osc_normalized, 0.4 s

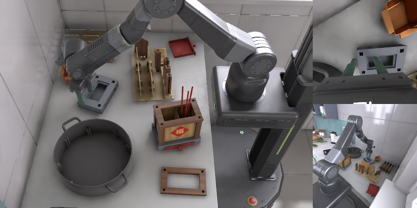R 664 44 857, 0 0 -100, -33 -94 0, 54. Camera 393 872 1893, 0 -61 -79, -100 -2 1

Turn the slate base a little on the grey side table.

[-0.073, 0.062, -0.062, 0.000, 0.000, 0.000, 0.00]
